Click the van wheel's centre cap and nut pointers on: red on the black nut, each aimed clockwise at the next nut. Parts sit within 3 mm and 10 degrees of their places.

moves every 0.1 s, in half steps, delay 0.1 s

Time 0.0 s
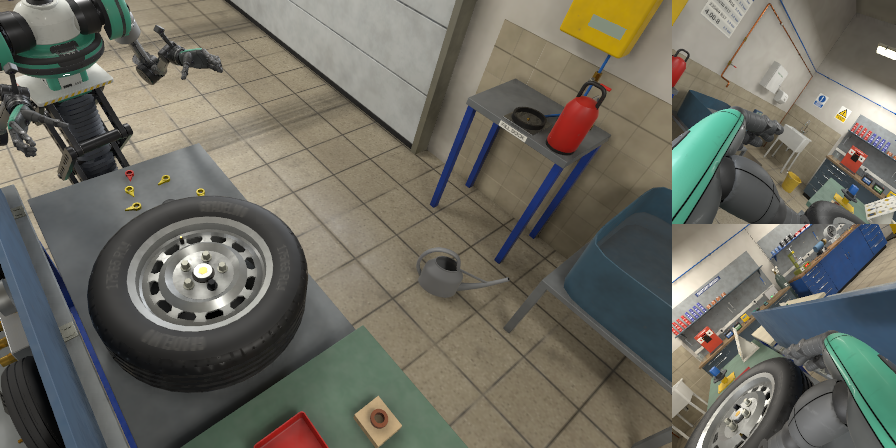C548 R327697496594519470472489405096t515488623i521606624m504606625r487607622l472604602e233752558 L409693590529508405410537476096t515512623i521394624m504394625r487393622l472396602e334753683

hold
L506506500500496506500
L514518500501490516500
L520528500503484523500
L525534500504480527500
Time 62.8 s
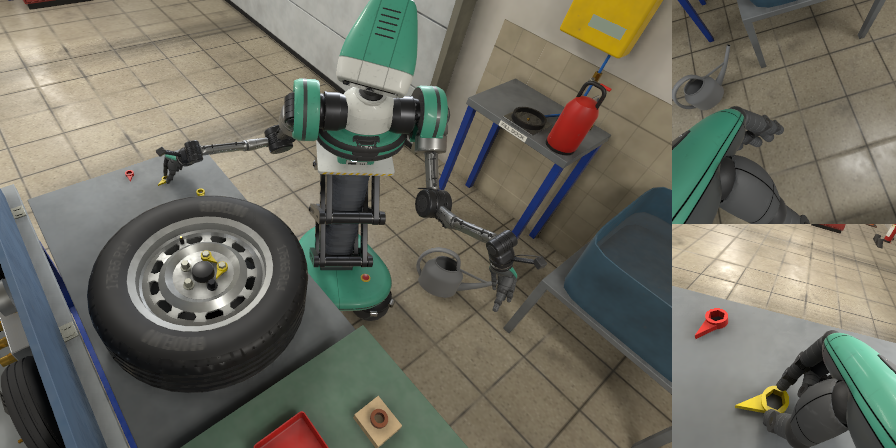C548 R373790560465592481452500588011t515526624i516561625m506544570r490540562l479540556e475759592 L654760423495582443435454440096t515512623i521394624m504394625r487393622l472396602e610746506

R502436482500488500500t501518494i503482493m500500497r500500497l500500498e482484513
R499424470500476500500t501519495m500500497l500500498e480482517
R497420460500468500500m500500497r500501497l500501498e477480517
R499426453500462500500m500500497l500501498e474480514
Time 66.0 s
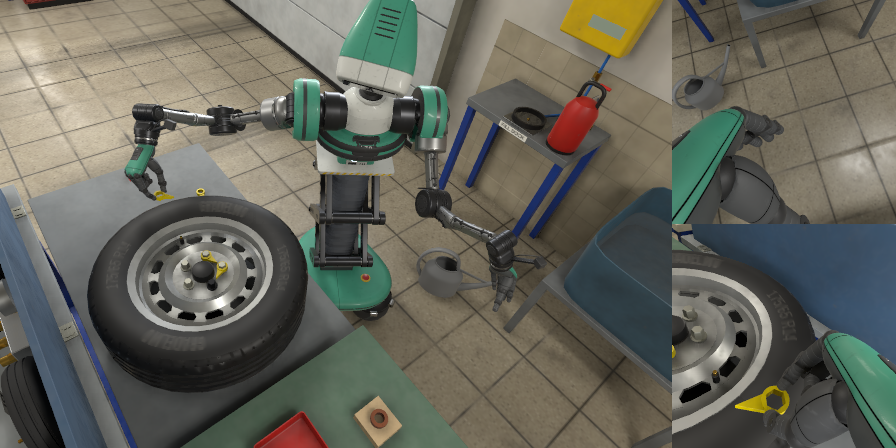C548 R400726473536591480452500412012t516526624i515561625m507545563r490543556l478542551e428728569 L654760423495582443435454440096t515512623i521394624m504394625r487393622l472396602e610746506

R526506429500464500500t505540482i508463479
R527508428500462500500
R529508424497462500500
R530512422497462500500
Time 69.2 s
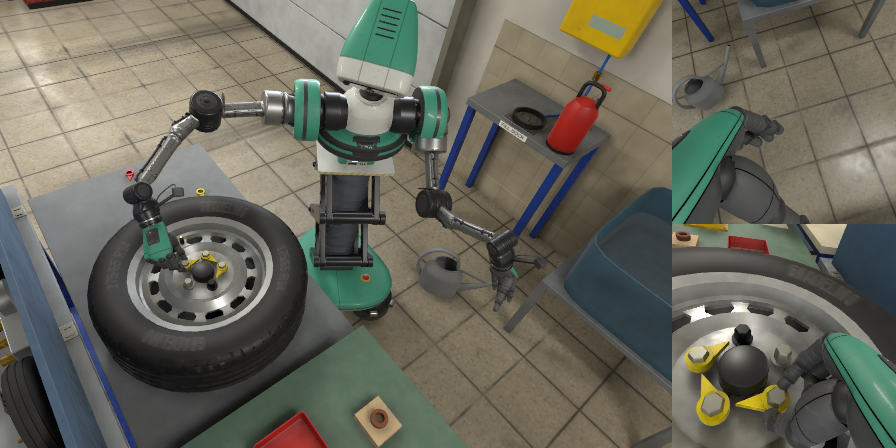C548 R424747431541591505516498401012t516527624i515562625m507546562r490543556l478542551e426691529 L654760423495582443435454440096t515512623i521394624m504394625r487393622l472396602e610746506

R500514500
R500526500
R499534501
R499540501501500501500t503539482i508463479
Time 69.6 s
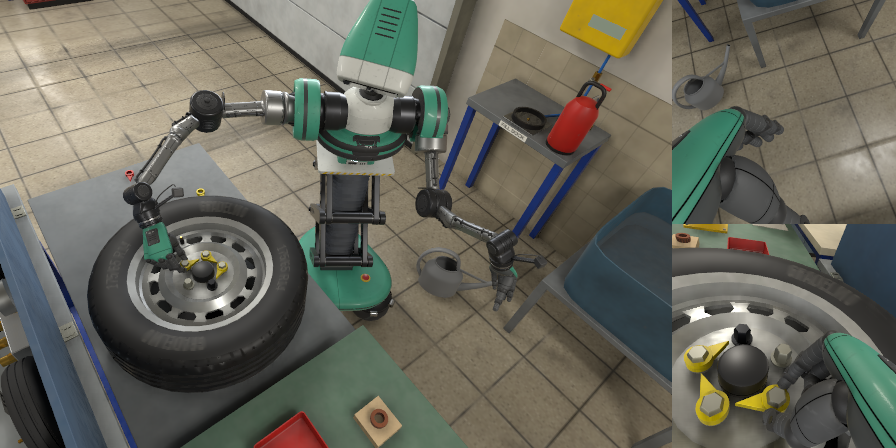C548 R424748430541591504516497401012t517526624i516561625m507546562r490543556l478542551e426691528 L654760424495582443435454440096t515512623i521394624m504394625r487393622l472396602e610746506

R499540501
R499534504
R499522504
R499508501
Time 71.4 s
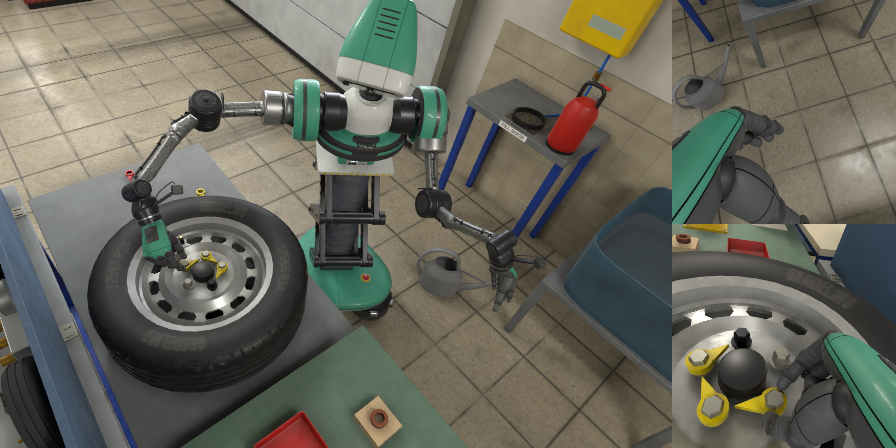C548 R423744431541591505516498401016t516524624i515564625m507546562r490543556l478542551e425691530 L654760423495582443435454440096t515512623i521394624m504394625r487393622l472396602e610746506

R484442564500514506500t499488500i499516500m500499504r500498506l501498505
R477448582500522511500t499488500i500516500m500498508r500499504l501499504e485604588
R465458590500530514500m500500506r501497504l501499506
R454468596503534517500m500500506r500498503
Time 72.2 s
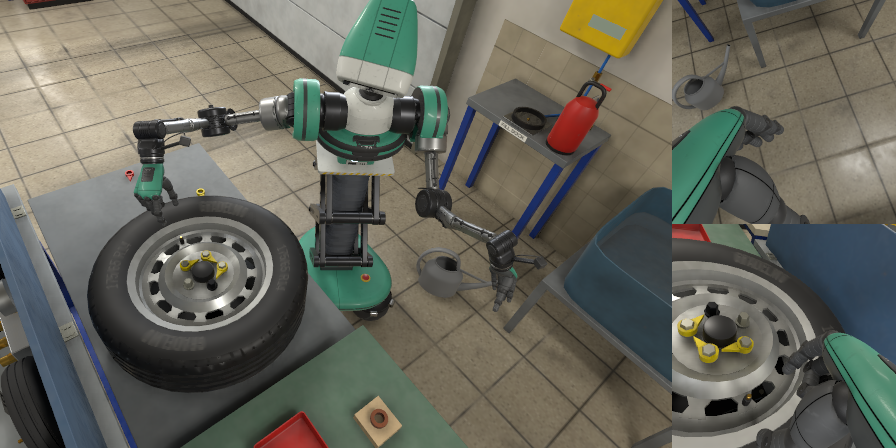C548 R409727462525597492481497402042t515507624i515585625m507544573r490539564l478539559e425722559 L654760423495582443435454440096t515512623i521394624m504394625r487393622l472396602e610746506

R446494584508534514500e514520543
R447496583510534516500r500500501
R448498582511534514500
R450500580511534514500
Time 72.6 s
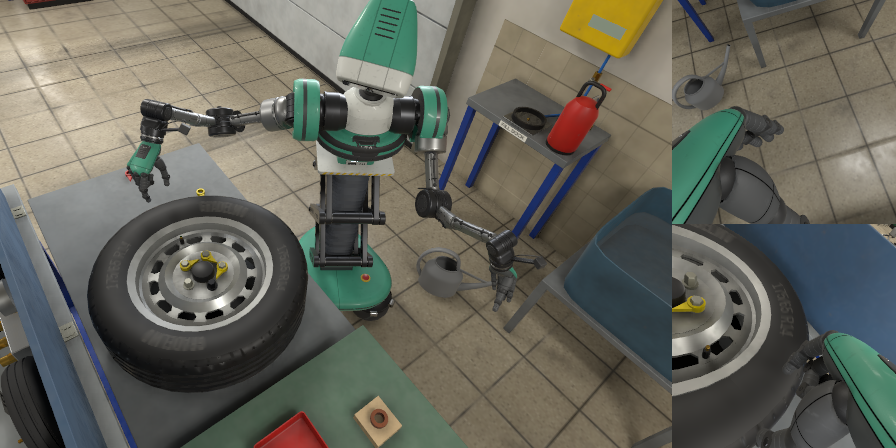C548 R397726480512599492456498410042t515507624i515585625m507543574r490540565l478539560e428728568 L654760423495582443435454440096t515512623i521394624m504394625r487393622l472396602e610746506

R451504579513534513500
R453508577513534513500
R456516577513534513500
R460520576514534511500e518504541
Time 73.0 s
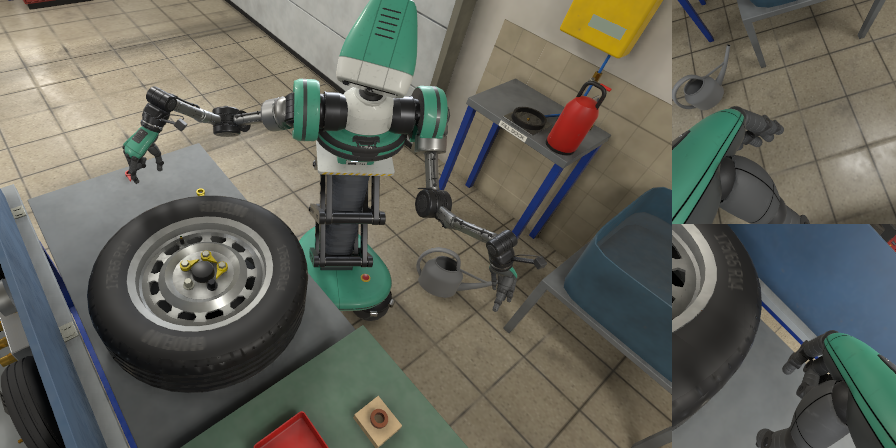C548 R386726497501600497435499424042t515507624i515585625m507543574r490540566l478539560e431732574 L654760423495582443435454440096t515512623i521394624m504394625r487393622l472396602e610746506

R464528575515534510500
R470536572515534510500
R474546568515534510500
R481554564517534509500
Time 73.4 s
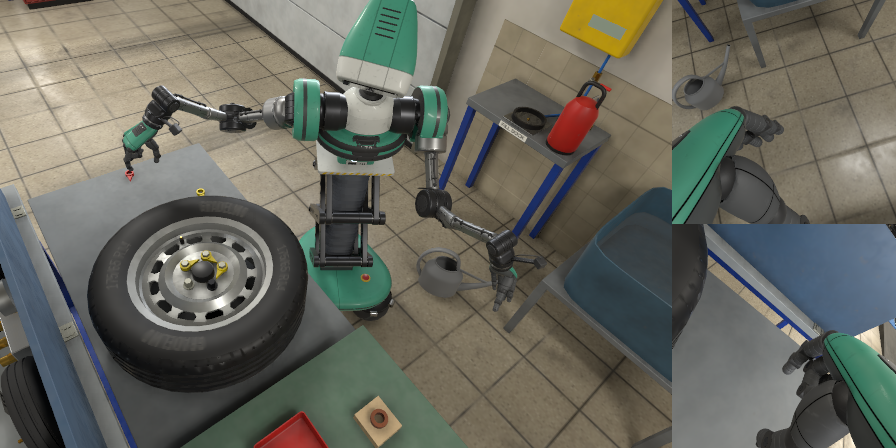C548 R377732513494600507418499443042t515507624i515585625m507543574r490540566l478539560e436733582 L654760423495582443435454440096t515512623i521394624m504394625r487393622l472396602e610746506

R494564559516534507500
R511570557514534506500
R536572551516532504500e539514540
R559570546514528503500e544512541
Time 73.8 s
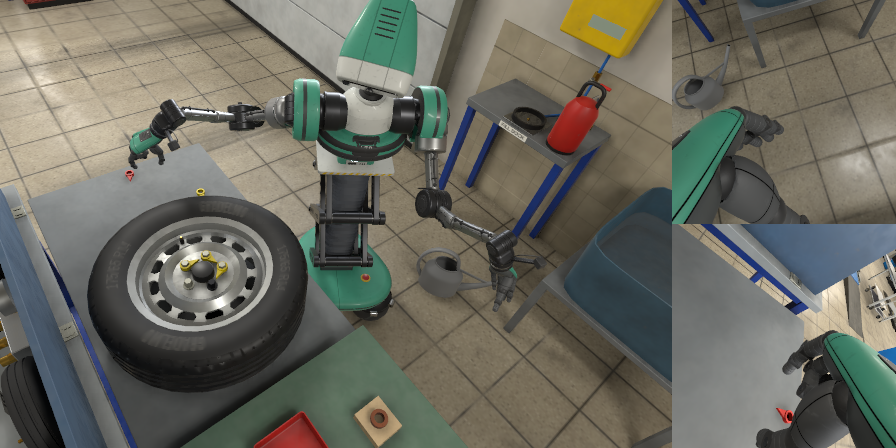C548 R376746526492598520406499466042t515507624i515585625m507543574r490540566l478539560e443737590 L654760423495582443435454440096t515512623i521394624m504394625r487393622l472396602e610746506

R573566540513524502500
R582562535511522500500
R583562530511522500500
R580564527510520499500
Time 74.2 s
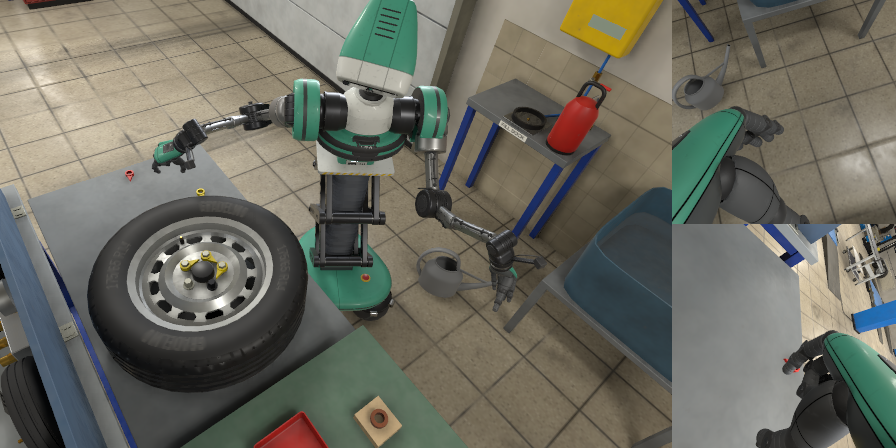C548 R390760536494595530401499484042t515507624i515585625m507543574r490540566l478539560e453741599 L654760423495582443435454440096t515512623i521394624m504394625r487393622l472396602e610746506

R573568523510518499500e539508523
R562570520507518499500e531504517
R541564513504512499500
R521552507
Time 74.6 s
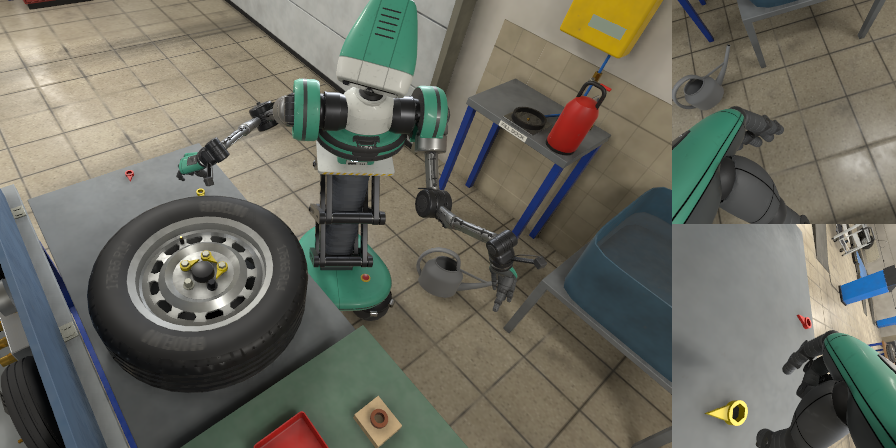C548 R406774542498593537400499498042t515507624i515585625m507543574r490540566l478539560e462743604 L654760423495582443435454440096t515512623i521394624m504394625r487393622l472396602e610746506

R508530503501500499500
hold
hold
hold
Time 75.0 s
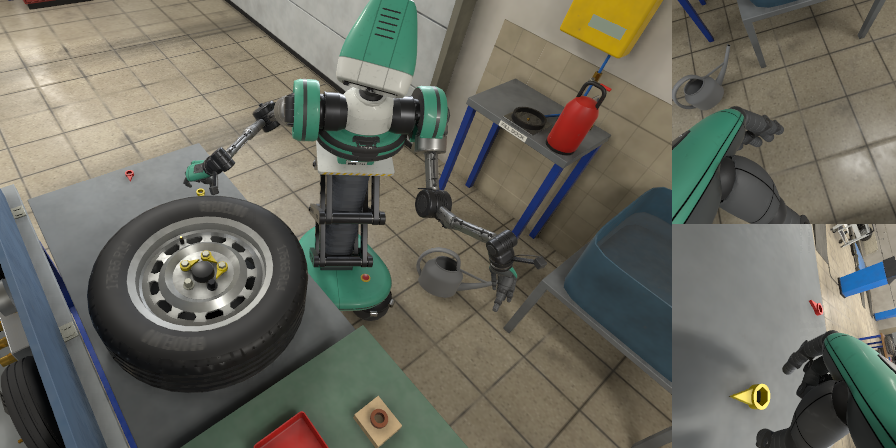C548 R409782543500593538400500500042t515507624i515585625m507543574r490540566l478539560e464743605 L654760423495582443435454440096t515512623i521394624m504394625r487393622l472396602e610746506

R493522510t500505500i500495500
R487542518t500511500i500489500
R490542515t500512500i500488500
R497530506t500510500i500488500
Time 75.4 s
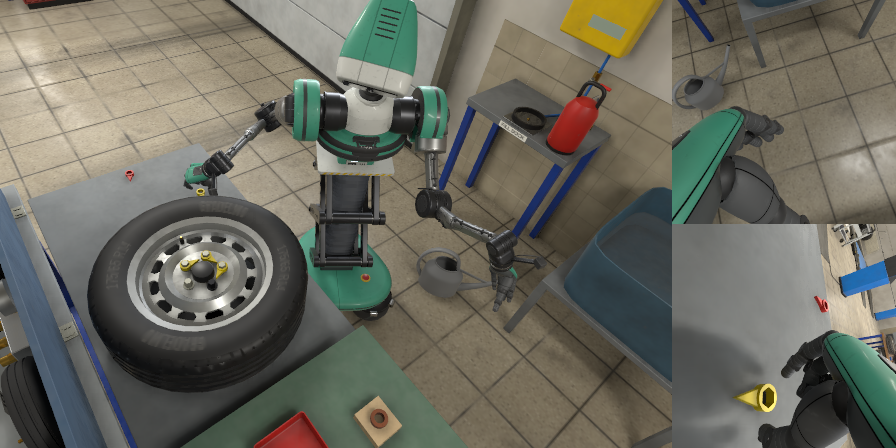C548 R407787545500593538400500500031t515514624i515578625m507543574r490540566l478539560e466744606 L654760423495582443435454440096t515512623i521394624m504394625r487393622l472396602e610746506

R501516501t500509500i500488500
R500506500t500509500i500488500
R500502500t500509500i500489500
Rt500510500i500494500
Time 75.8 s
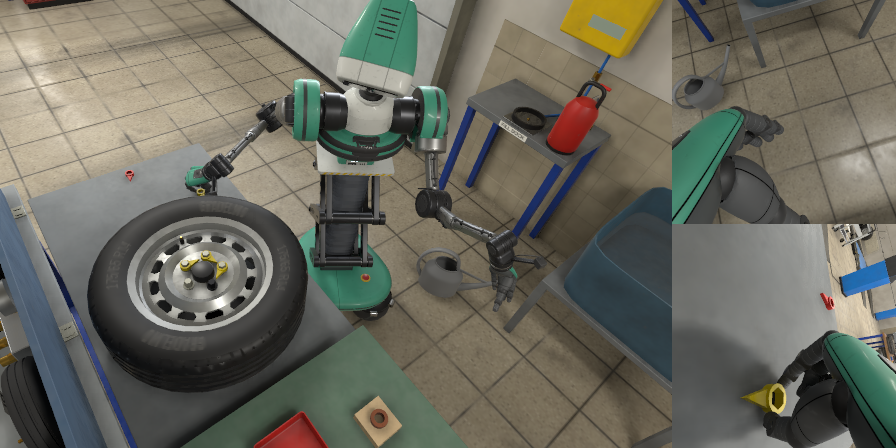C548 R407790545500593538400500500014t515525625i515565626m507543574r490540566l478539560e467744606 L654760423495582443435454440096t515512623i521394624m504394625r487393622l472396602e610746506

Rt502513497i503485495m500500499r500501499l500500499
Rt504527489i506471486m500500497r500500497l501500497
Rt505537482i508461478
Rt506539482i508463479m500500497r500500497l501501497
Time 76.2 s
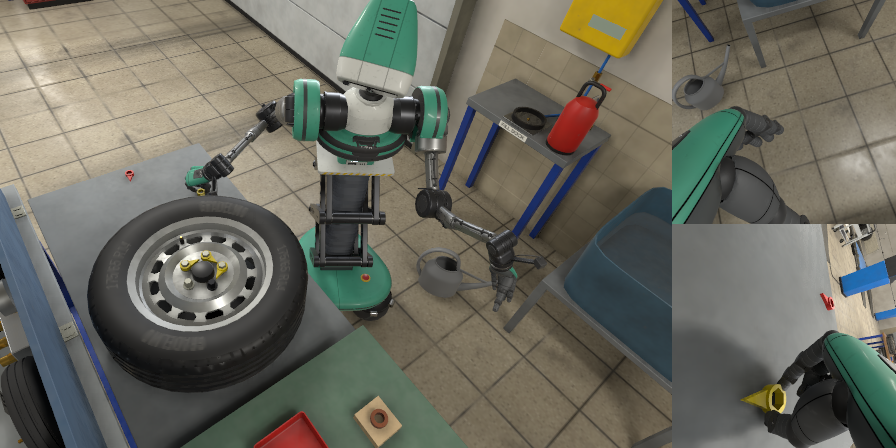C548 R407790545500593538400500500011t514526624i515561625m507544572r490540563l479539557e467744606 L654760423495582443435454440096t515512623i521394624m504394625r487393622l472396602e610746506

R500498500t506542481i508462479m500500497r500500497l501500498
R496480499m500500497r500500497l500500498
R490460496500498500500t505539483i507464481m500500497r500500497l500500498e483490497
R475442489500490500500t504531489i506470487m500500497l500500498e473484498
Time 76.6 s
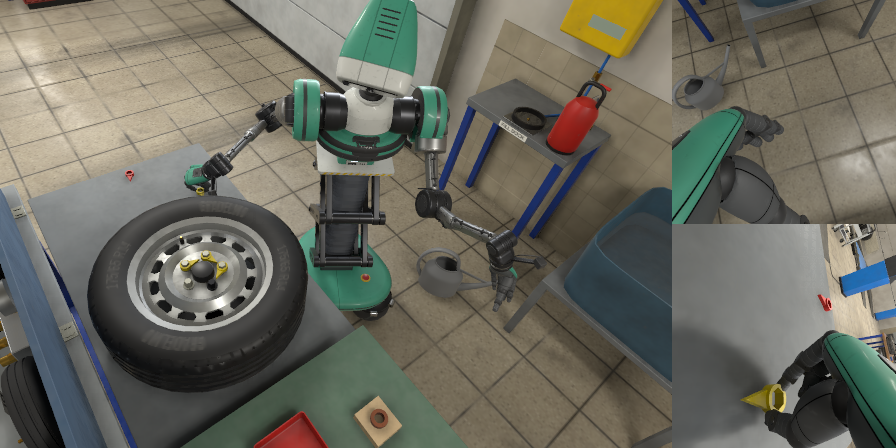C548 R407788545500593538400500500011t515527624i516562625m507544569r490540560l479540555e467744606 L654760423495582443435454440096t515512623i521394624m504394625r487393622l472396602e610746506

R459430481500480500500t503523493i504478492m500500497r500501497l500501498e466480497
R444426474499472499500t503520494i503480493m500500497l500501498e458478491
R432428468499470499500t503522493i503478491m500500497r500501498l500501498e453478487
R427432466500468500500r500501499e451478481
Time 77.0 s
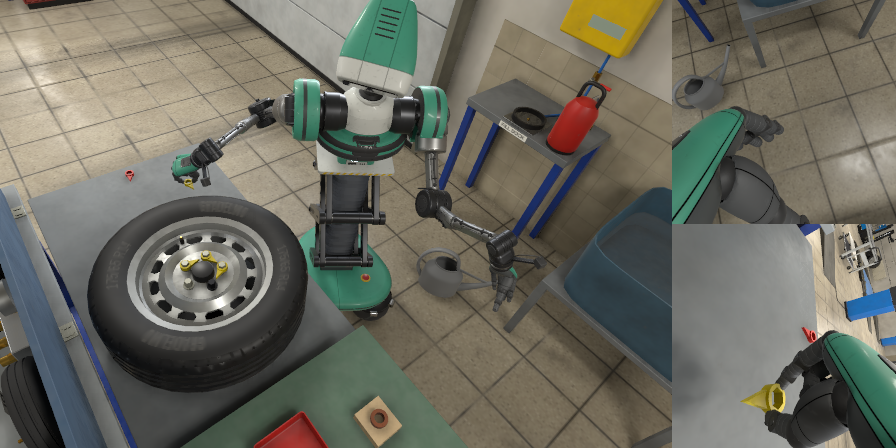C548 R395771539494593537402501481012t515526624i515562626m507544564r490541557l478541552e457739604 L654760423495582443435454440096t515512623i521394624m504394625r487393622l472396602e610746506

R425434464499468501500t503527491i505474489m500501498l500501499e452476480
R428436461499466501500t504531489i506470487r499501499
R432434460499464501500t504534487i506467484r499501499
R445436459499462501500t505538484i508464481r499502499
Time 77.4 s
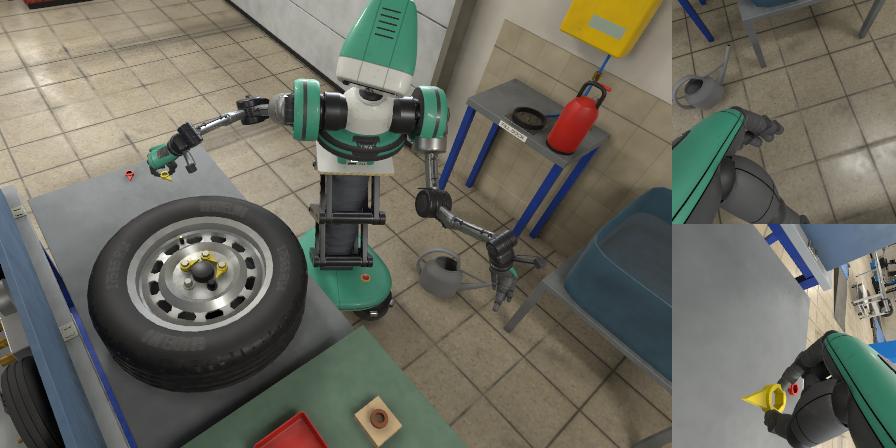C548 R381759532486593534408501460012t515526624i515562626m507545563r490542556l478542551e449735600 L654760423495582443435454440096t515512623i521394624m504394625r487393622l472396602e610746506

R462440459499462501500t505541481i508461478e473502467
R480442460499462501500e480508469
R495446460499464501500
R506450460499464501500t506540481
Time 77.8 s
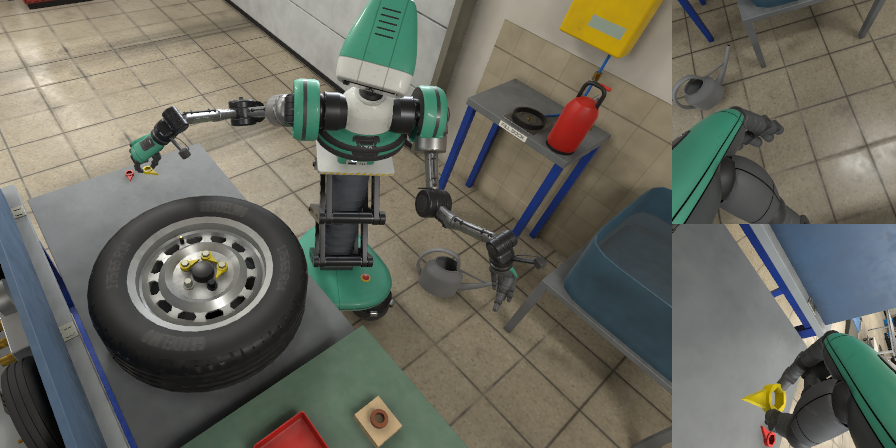C548 R374746523477593528423500436011t514527624i516562626m507545562r489543556l478542551e442734593 L654760423495582443435454440096t515512623i521394624m504394625r487393622l472396602e610746506

R512452458500462500500
R514456458500462500500t505534486i507466483
R517460455499462501500t504526491i505473488m500501499r500501499l500500499
R520466452499464501500t503524492i504475490
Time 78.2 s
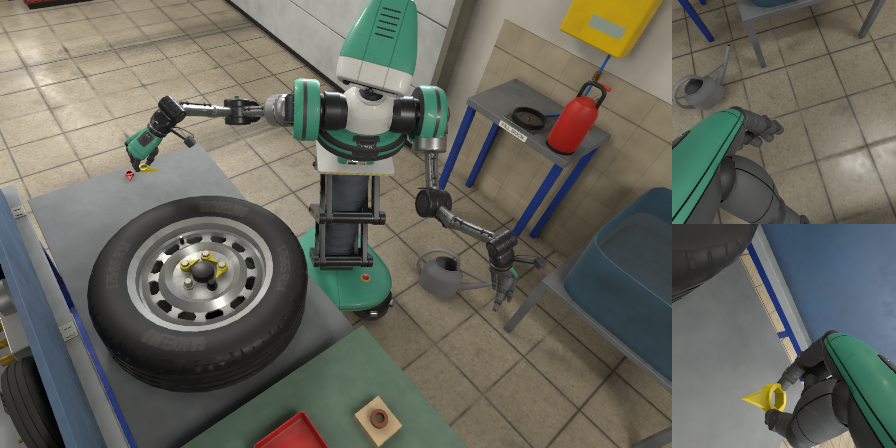C548 R377736512468593520446500416012t515527624i515562626m507545562r489543556l478542551e438731589 L654760423495582443435454440096t515512623i521394624m504394625r487393622l472396602e610746506

R523468452499464499500t503519495i504479493
R524472451499462499500i500479492
R526478449500462500500t507521494i494477490m500499501l501500501
R530482448500464500500t507521494i499480492r500499501
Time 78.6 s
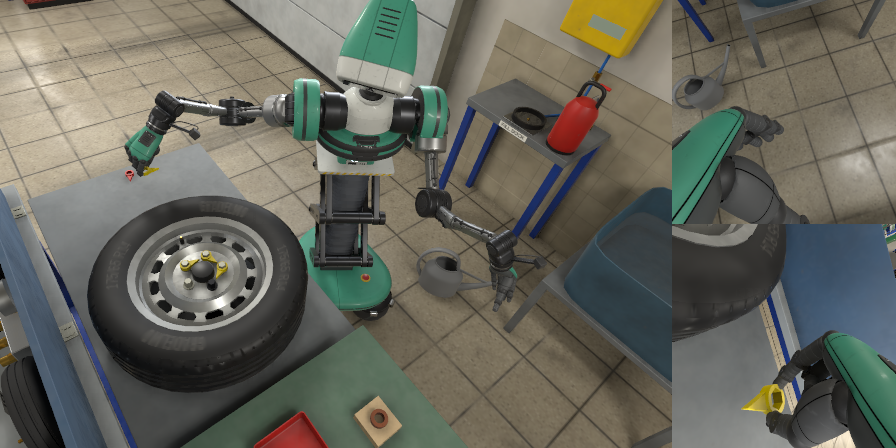C548 R381730502465593511468500405013t514526624i518562626m507546562r490544555l478542550e435729585 L654760423495582443435454440096t515512623i521394624m504394625r487393622l472396602e610746506

R530484448499464499500i502481493
R531486449499462499500e485488479
R533488448500462500500t501524493i503479492e485484482
R534492447500462500500t502528490i504475489
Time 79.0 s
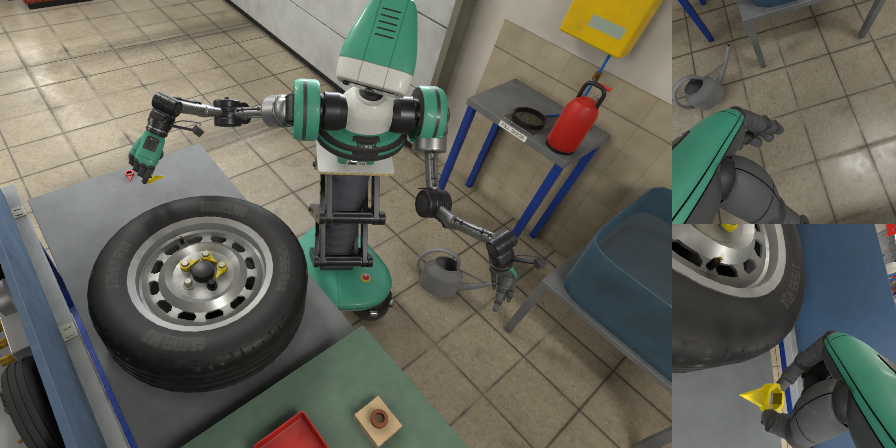C548 R389727489463593500499500400012t518526625i516562626m507545562r490543556l478542551e430726579 L654760423495582443435454440096t515512623i521394624m504394625r487393622l472396602e610746506

R534492447499464499500t502531489i505471487
R537494447497464500500t501527491i505475490
R537498447497462500500t502531489i506471487
R537498447499462499500t502535486i507468484
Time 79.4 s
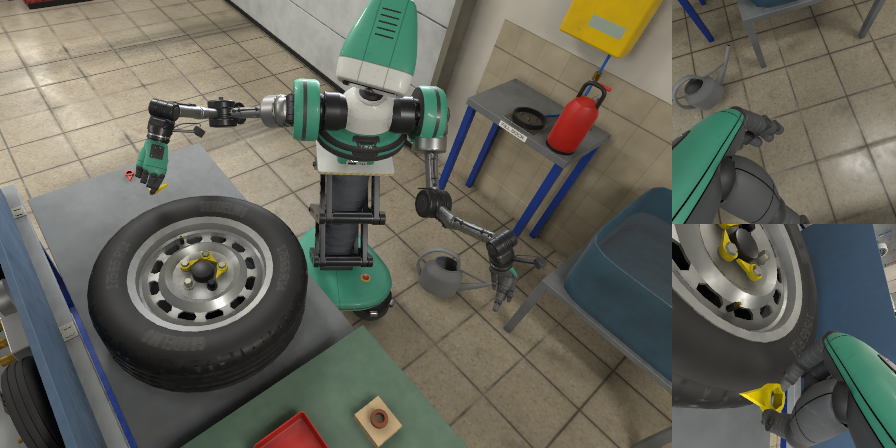C548 R396726479464593491523499403012t517526625i515561626m507545562r490543556l478542551e428724574 L654760423495582443435454440096t515512623i521394624m504394625r487393622l472396602e610746506

R537500447500462500500t503539483i508464481
R539502445500464500500t503542481i508461478
R539502442499464499500
R539502442499462499500
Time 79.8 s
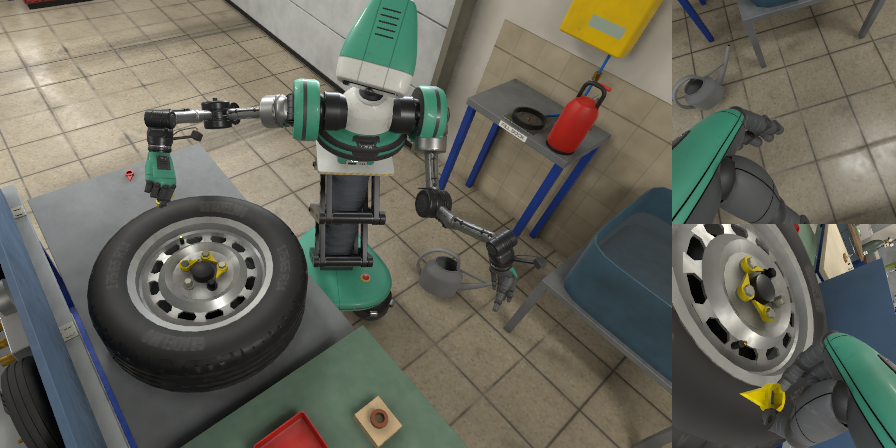C548 R404726467468593482549500413011t517527624i515562626m507545562r490543556l478542551e425720567 L654760423495582443435454440096t515512623i521394624m504394625r487393622l472396602e610746506

R539502442499462501500t503541481
R537504441499464501500e488460459
R536506439499464499500
R537506438499462499500t503539482i508461478
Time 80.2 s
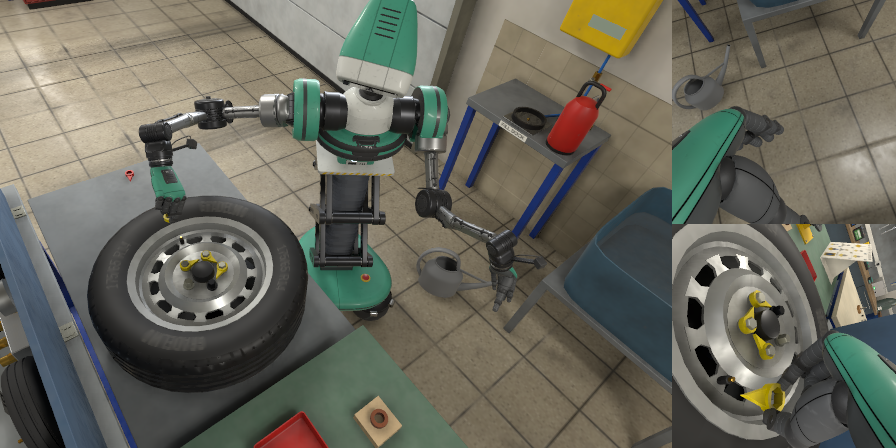C548 R413727454474593474571500430011t517527624i516562626m507545562r490543556l478542551e422713558 L654760423495582443435454440096t515512623i521394624m504394625r487393622l472396602e610746506

R536506437499462499500
R534508432499462499500
R534512430499464501500i508462479
R532514427499464501500
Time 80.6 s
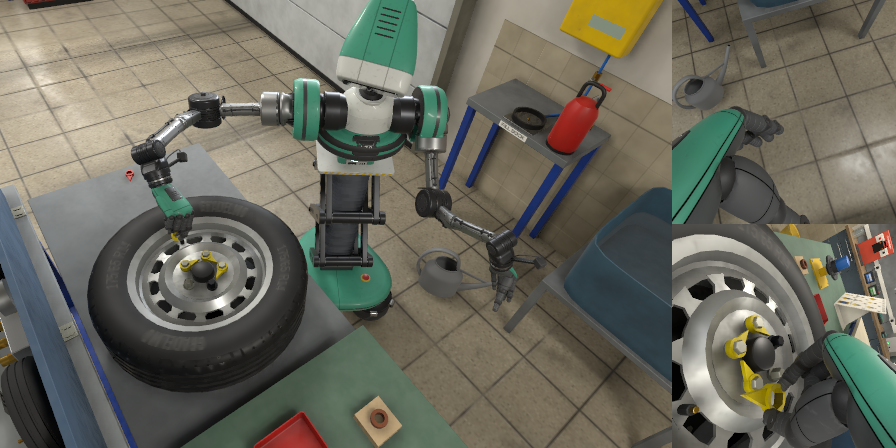C548 R421729439484593467588499452011t516527624i515562626m507545562r490543556l478542551e421701545 L654760423495582443435454440096t515512623i521394624m504394625r487393622l472396602e610746506

R527518425500464500500e528440403
R525522425499466499500
R523530427499472499500
R517530441497484500500t502538483
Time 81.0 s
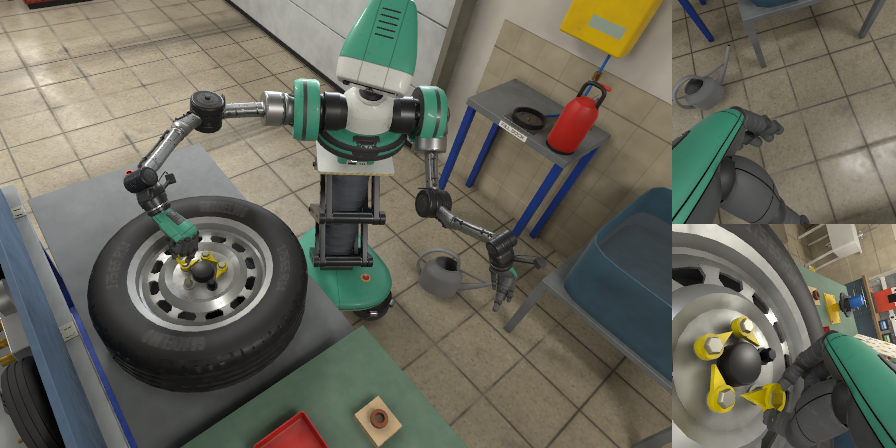C548 R428734422494593465598499478011t516527624i515562626m507545562r490543556l478542551e431688519 L654760423495582443435454440096t515512623i521394624m504394625r487393622l472396602e610746506

R510530459
R503516480
Rt502532488i506468485r500501499
Rt502524492i505476490m500501499l500501499
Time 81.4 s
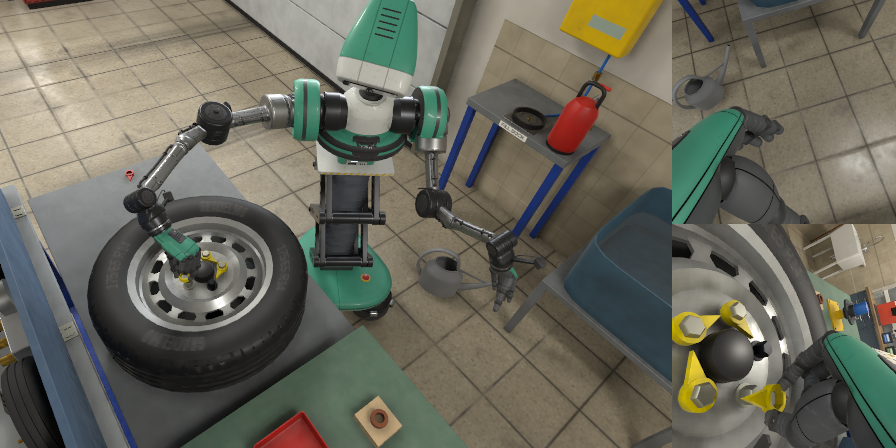C548 R430738416494593464598498481011t514527624i516562626m507545562r490543556l478542551e435689512 L654760423495582443435454440096t515512623i521394624m504394625r487393622l472396602e610746506

Rt502518495i503481493
hold
R500500500t509517495i493481492l500499500
R500500500499504499500t509520494m500499501
